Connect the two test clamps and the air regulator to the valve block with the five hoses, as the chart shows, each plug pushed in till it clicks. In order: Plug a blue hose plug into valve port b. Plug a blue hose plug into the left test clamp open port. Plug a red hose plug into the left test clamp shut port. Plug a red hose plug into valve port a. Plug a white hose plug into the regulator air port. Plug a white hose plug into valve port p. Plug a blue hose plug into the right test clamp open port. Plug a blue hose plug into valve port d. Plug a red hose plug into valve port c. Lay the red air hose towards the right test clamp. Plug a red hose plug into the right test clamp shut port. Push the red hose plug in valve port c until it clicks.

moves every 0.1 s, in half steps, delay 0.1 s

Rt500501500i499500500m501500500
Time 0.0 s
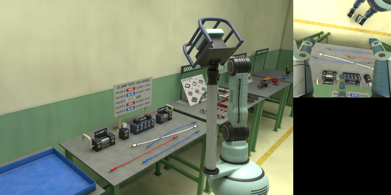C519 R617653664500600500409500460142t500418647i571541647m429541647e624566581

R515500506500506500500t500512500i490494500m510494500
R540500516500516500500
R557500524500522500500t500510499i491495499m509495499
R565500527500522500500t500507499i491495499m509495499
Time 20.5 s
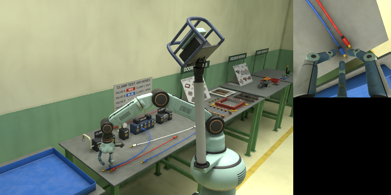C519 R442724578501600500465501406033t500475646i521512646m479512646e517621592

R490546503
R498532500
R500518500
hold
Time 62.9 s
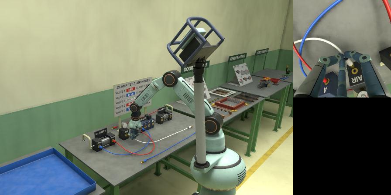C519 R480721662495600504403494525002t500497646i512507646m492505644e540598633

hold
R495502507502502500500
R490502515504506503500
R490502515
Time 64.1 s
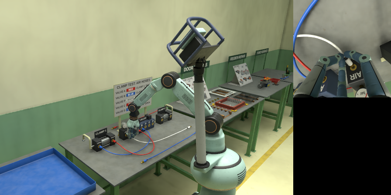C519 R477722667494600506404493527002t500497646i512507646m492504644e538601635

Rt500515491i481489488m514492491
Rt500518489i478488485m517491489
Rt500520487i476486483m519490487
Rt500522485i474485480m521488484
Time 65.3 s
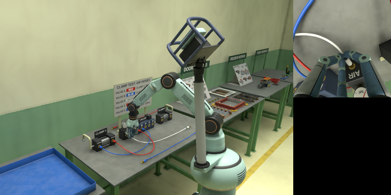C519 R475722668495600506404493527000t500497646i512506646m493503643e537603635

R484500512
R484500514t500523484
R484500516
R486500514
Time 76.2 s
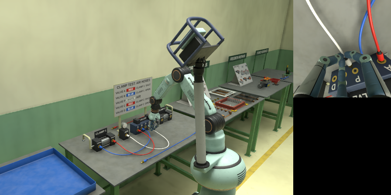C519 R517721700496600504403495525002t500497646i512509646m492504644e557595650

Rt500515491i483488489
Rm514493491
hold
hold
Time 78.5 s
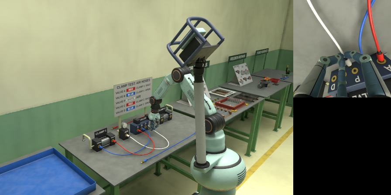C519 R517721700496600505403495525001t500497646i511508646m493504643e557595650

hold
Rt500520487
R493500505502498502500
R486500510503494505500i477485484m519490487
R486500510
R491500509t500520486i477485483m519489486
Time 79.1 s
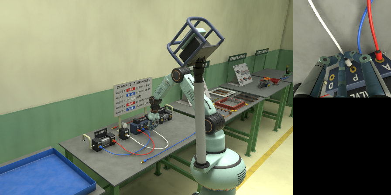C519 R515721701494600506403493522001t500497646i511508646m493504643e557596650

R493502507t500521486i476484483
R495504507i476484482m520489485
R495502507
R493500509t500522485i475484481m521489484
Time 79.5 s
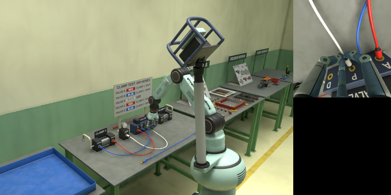C519 R514722703494600506403493522001t500497646i511508645m493504643e556597651

R493498507m521488484
Rt500523484i474483480m522488483
R498500502
hold
hold
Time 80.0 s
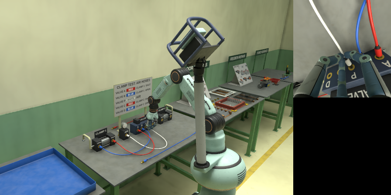C519 R513722703494600506403493522000t500497646i511508645m493503643e556598652

R495500505
R492500511
R490500513
R488500513
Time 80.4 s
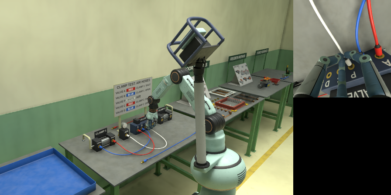C519 R512722705494600506403493522000t500497647i511508645m493503643e555599652

R486500512
R484500514
R482500516m521490484
R481500518
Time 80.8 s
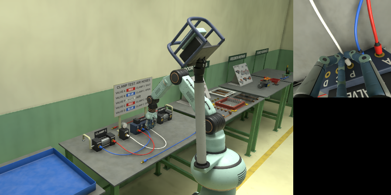C519 R511722706494600505403493522000t500495647i511507646m493501643e554600653

hold
hold
R495500507
R500500500
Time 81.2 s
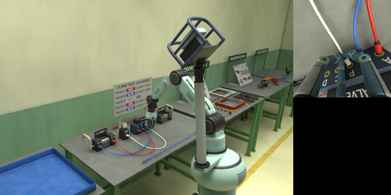C519 R511722706494600505403493522000t500495647i511506646m493501643e554600653

R504500499
R506500497
R505500497
hold
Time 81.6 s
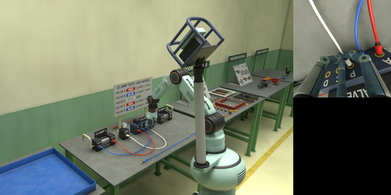C519 R511722706494600506403492522000t500496647i511507646m494502643e555599653

R500500500t500517488i480487485m515492489
Rt500499496i494496495m501500498
R500498500t500483499i507503500m488508503
Ri510505501m485510504
Rt500480501i510506501
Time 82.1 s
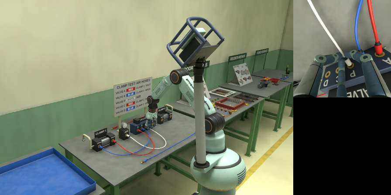C519 R511722706494600506403493522018t500484645i516509645m486507645e555599653

R500500500t500490501i506504501m491507502
R500500500t500497501i502501501m497502501
R506484497500502500500m499501500
R515466492500508500500
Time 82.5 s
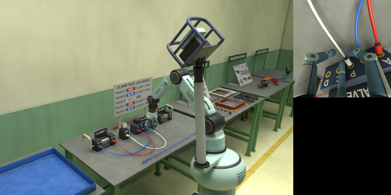C519 R512720705494600506403492523034t500475647i522512647m478512647e556598652

R537460493498520500500
R557462498498530498500
R570470502498536498500m501500500
R576478504498538498500
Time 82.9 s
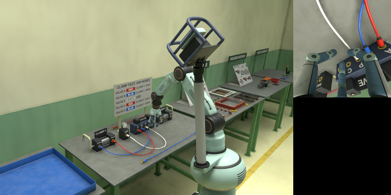C519 R523712705496600507410493542033t500476647i521512647m478512646e563590648

R576488504498536498500
R578496505498536500500
R578500507496536499500
R578502507496536497500
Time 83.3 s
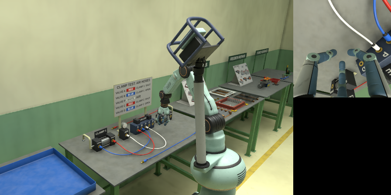C519 R541711706497600506425494566033t500476647i521512647m479512646e570586648

R576504506498536498500
R576504504498536498500
R580504505498536500500
R578502507498536500500
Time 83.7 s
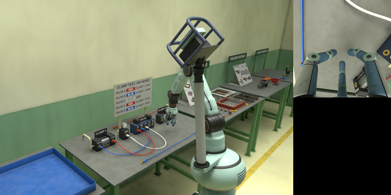C519 R558712707499600505446496584033t500476647i521512647m479512646e577584649

R578504507498538500500
R578504505498536498500
R578504505498536498500
R578504507498536500500
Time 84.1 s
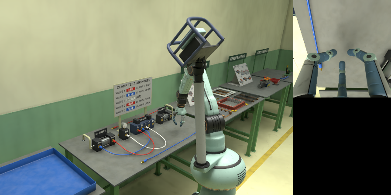C519 R575712709501600503472497596033t500476647i521512647m479512646e583583650

R578504507498536500500
R576506504498536500500
R576510504498536500500
R574512506498536500500
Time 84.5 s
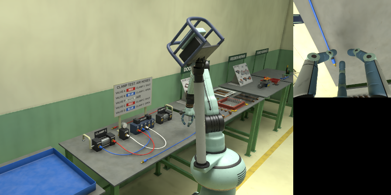C519 R593714710500600501500499600033t500476647i521512647m479512646e590584653

R566514505498536500500
R558516504498536500500
R534510503500524500500
R512504502
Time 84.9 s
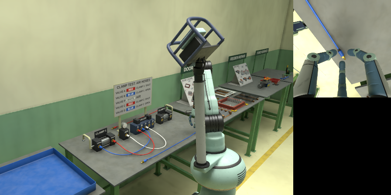C519 R604717711500600500524500597033t500476647i521512647m479512646e595586657

hold
hold
R504518486
R508538475
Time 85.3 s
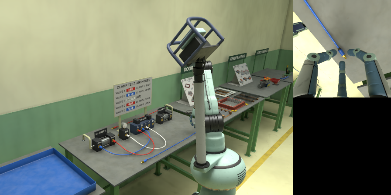C519 R605718710500600500524500597033t500476647i521512647m479512646e595586657

R507550477
R506552483500498500500
R503544490
R500530498
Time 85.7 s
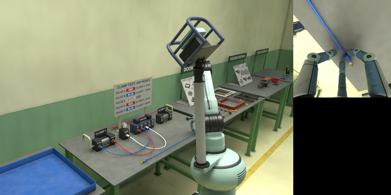C519 R606729706500600500524500597033t500476647i521512647m479512646e596591663

R500516500
hold
hold
R500500500m499500500
R500496500
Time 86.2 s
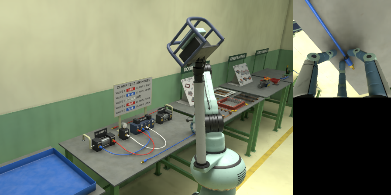C519 R606730706500600500524500597032t500476646i521512647m479512646e596592663

R500494500
Rt500505500i495497500m504498500
R500502500m504498500
R500506500t500505500i495497500m504498500
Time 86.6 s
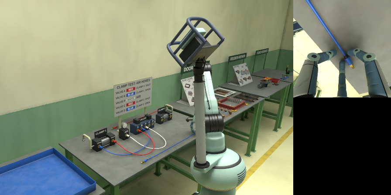C519 R606729706500600500524500597029t500478647i520511647m480512646e596592663

Rt500505500i495497500m504498500
R500502500t500505500i495497500m504498500
Rt500505500i495497500m504498500
R500504500t500505500i495497500m504497500
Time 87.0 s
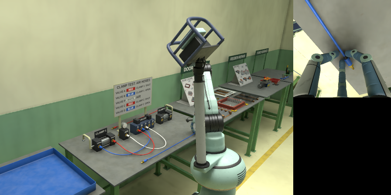C519 R606730706500600500524500597017t500484647i514508647m484509647e596592663

Rt500505500i499500500m500499500
R500506498t500505500
Rt500506499i500501499m500501499
Rt500506499
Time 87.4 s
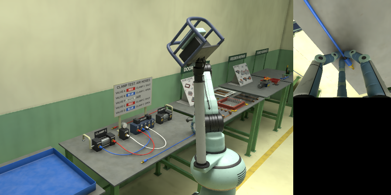C519 R606730706500600500524500597013t500489647i513508647m484508647e596592663

Rt500506500
Rt500505500
Rt500505500i500499500
Rt500506499
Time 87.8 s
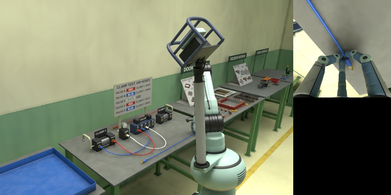C519 R606730706500600500524500597011t500494647i514510647m484509646e596592663

Rt500509495i489492494m511494495
R502504502t500517488i478485485m521488487
R502490502500496500500t500523483i471480477m528484480
R499474504500488500500i472481479m522488484
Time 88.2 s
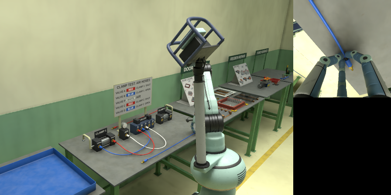C519 R606730706500600500523500597002t500498646i511510646m492504643e596591663

R495460509502478498500t500522485
R489454519502470498500
R484456530500464498500
R481462538500464500500t500520487i476483483m517491488
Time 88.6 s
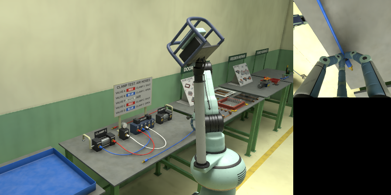C519 R605721709501600501505499600001t500497646i511509646m493503642e595587658

R478470541500464500500t500514491i483487489m510495494
R478476543502464498500t500510494i488490493m506498497
R475484547502466500500
R473488549502466500500t500511494i487490493m507497497
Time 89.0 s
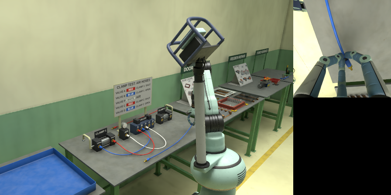C519 R600715718501600502477498597002t500497646i511509646m492504643e593588659

R473494549502464500500i486489492m508497496
R473496549502464500500t500512493m508496495
R473498551502464500500i485489491m509496495
R473500551502464500500t500513492i484488490m510496495
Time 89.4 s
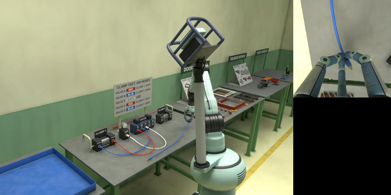C519 R593713729500600503452497587002t500497647i511509646m492503643e591593664

R473502549502466500500t500514492
R473502549502466500500t500514491i483488489m511495494
R473504549502464500500t500515491m511495493
R471506550504464501500i482487489m512495493
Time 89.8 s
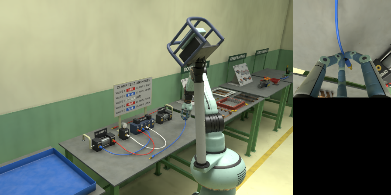C519 R587714740499600504430497571002t500497647i511509646m492503643e589599669

R471510549504464501500t500516490i482487488m512494492
R473514547502464500500i481486487m513494492
R473518547502464502500
R472522543502464502500
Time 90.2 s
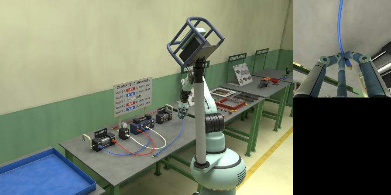C519 R581716751498600504413496549001t500497647i511509646m492503643e587608676

R471522536502466500500
R474520529502468500500
R486512516502480502500
R495504505
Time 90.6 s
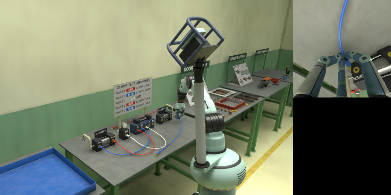C519 R575721758496600504404495526001t500496647i511509646m492503643e585616680

R500500500502500500500
hold
hold
R500500500
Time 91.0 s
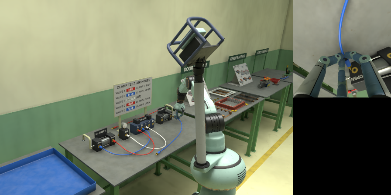C519 R575721758496600505403495525001t500496647i511509646m492503643e585616680

R500500500500498500500
R495504503500490500500
R489506507502484502500
R489504509502488502500
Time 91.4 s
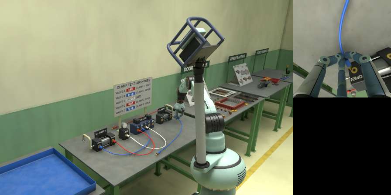C519 R574722759495600505402494520001t500496647i511509646m492503643e585617680

R491500509
R493502507
R495502507
R493502509
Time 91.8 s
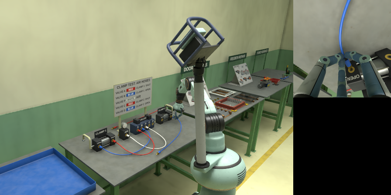C519 R572722761494600505402493517001t500496647i511509646m492503643e584619681

R491500509
Rt500514492i484488490m510496495
Rt500512493i486489492m507497496
Rt500515491i483488489m510496494
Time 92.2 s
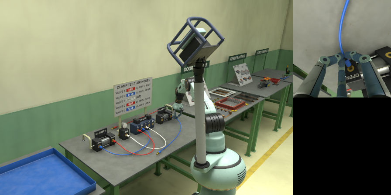C519 R571722762494600505402494517001t500496647i511509646m492503643e584620682

Rt500518489i480486487m513494492
Rt500521486i477484482m517492488
R495498505t500523484i474482480m519491486
R492498511t500524484i473482479m520490485
R490498513
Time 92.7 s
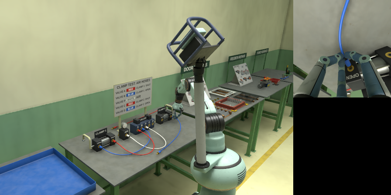C519 R571722762494600505402494517001t500496647i511509646m493502642e584621682

R488500513
R486500514
R486500514
R484500516t500525483
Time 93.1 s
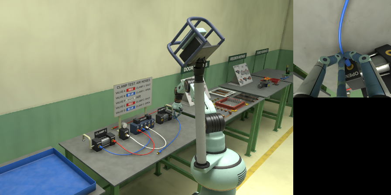C519 R570722764495600504402494517000t500496647i511508646m493501642e583624683

R484500516
hold
R488500511
R495500505
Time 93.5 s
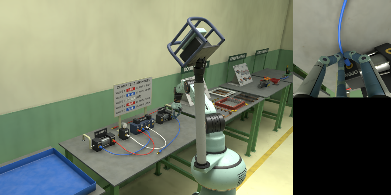C519 R569722765495600504402494517001t500495647i511508646m493500642e583625683

R500500500
R505502497
R505502497
R505500497
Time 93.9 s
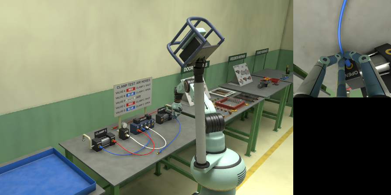C519 R569722764494600505402493516000t500496647i510508646m493502642e583623683

R502500498t500524484m519491486
R500500500t500514490i481486486m512495492
R500500502t500494497i497496496m497503500
R500500502t500488498i509503500m487509504
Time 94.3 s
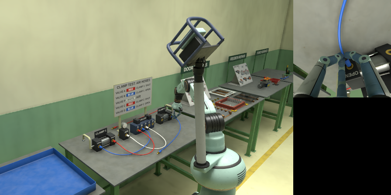C519 R569722764494600505402493517001t500495647i511508646m493502642e583623683

Rt500481500i511505501m485511505
Rt500480501i511505501m486511505
Rt500490502i506502501
R500496498500498500500t500498501i501500500m498502501
